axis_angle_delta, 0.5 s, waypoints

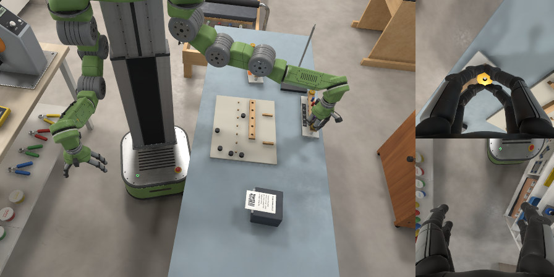R 423 -262 62, 0 0 -100, 0 100 0, 126, tips 18 -74 147, 18 74 147, -18 74 147, -18 -74 147. L 366 748 78, -1 0 -100, 38 -93 -1, 0, tips 20 3 145, 18 -5 146, -18 -5 145, -18 7 146. Base. Camera 1095 56 1143, -56 15 -82, 19 98 5

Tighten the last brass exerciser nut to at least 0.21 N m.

right position: 0.0 0.0 0.0; index: 0.0 0.0 0.0; middle: 0.0 0.0 0.0; ring: 0.0 0.0 0.0
left position: 0.1 -0.1 0.5; rotation: 0.00 -0.01 1.00 41.1; gripper: 2.2; thumb: -0.1 1.5 0.2; index: 0.0 -1.4 0.0; middle: 0.0 -1.4 0.1; ring: 0.0 1.4 0.1
base: 0.0 0.0 0.0
